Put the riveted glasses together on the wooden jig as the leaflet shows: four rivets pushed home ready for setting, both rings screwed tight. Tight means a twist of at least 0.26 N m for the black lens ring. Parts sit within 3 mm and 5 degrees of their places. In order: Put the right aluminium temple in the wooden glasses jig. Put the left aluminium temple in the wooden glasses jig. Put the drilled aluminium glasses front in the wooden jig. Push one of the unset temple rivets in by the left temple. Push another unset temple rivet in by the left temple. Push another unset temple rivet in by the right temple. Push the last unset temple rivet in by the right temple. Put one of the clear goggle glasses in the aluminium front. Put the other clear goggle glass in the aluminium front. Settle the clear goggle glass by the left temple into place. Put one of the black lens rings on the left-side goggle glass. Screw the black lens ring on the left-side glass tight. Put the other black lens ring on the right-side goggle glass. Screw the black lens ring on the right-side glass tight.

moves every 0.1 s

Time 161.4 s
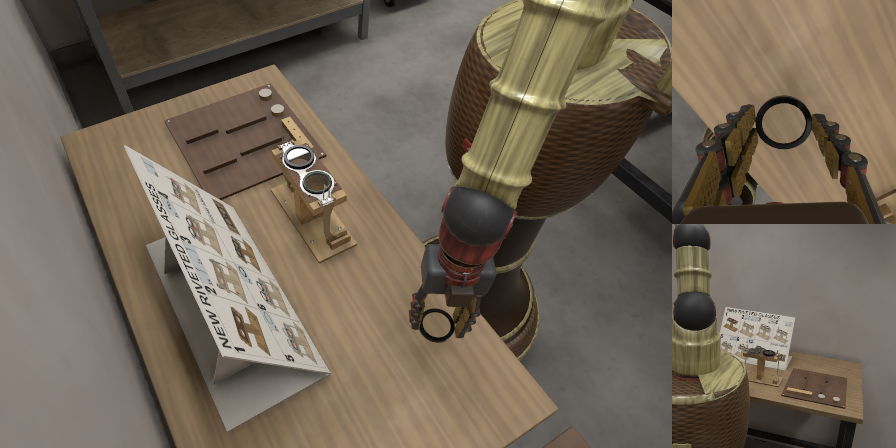C554 R541686342500600499400500498058e568530390

R482443523501474500500
R482444524501474500500
R481448527501474501500
R478454531501475501500
R475463535502476501500
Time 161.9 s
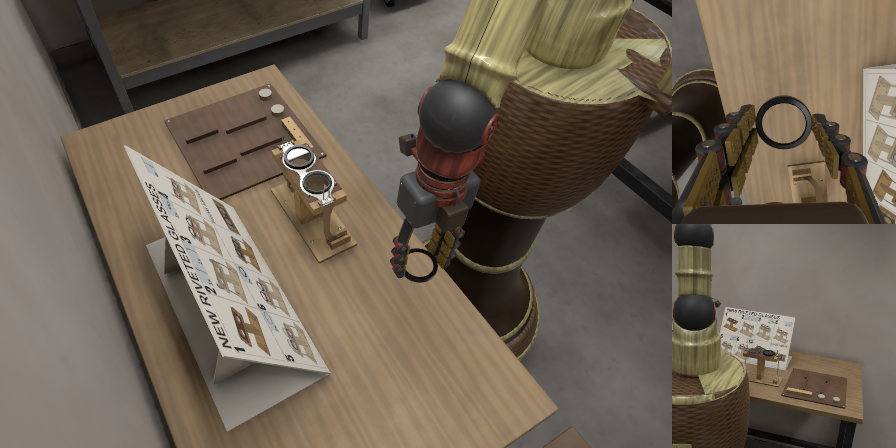C554 R531661355500600498411499454058e570512409

R471472539502477500500
R468482543501478500500
R465489546501479500500
R464494550501480501500
R462497552501480502500
